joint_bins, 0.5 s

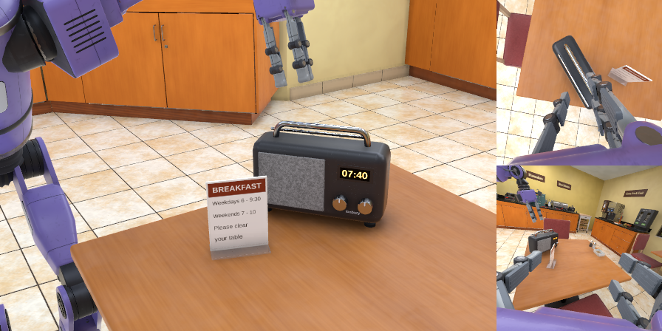R joints 47 60 10 131 -82 48 -15, 541 -73 320, 41 90 -15, 91 -42 -2, 128. L joints -67 87 106 107 -75 75 32, 458 529 277, 32 3 -95, 37 -92 10, 40. Torso joints 312. Camera 1328 -63 553, -80 44 -41, 49 87 -3

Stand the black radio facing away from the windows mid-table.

128 128 128 128 128 128 128 255 148 193 124 90 89 205 177 72 128
